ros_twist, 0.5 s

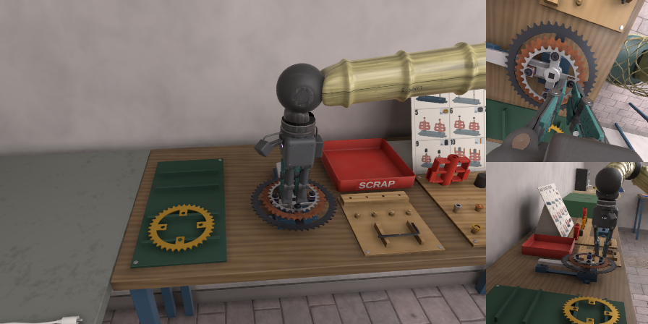R 641 -9 112, -1 0 -100, -98 19 1, 13. Camera 119 229 558, 81 -20 -55, -25 -97 -2

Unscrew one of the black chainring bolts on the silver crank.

twist: {linear: {x: -0.009, y: 0.001, z: 0.000}, angular: {x: -0.02, y: 0.00, z: -2.02}}
gripper: {position: 0.013}
